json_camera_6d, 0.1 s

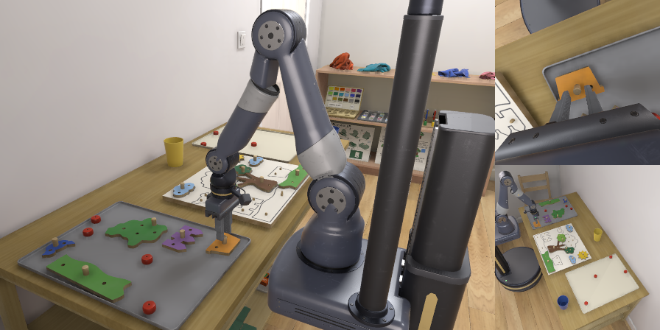R -66 189 1037, -1 92 39, -47 34 -82, 29. Base. Camera 1449, 1 -92 -39
{"arm": {"position": [-0.066, 0.189, 1.037], "rotation": [0.883, 0.191, -0.429, -0.470, 0.338, -0.815], "gripper": 0.029}, "base": [0.000, 0.000, 0.000]}

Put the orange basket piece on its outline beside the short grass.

{"arm": {"position": [-0.066, 0.201, 1.042], "rotation": [0.883, 0.191, -0.429, -0.470, 0.338, -0.815], "gripper": 0.029}, "base": [0.000, 0.000, 0.000]}
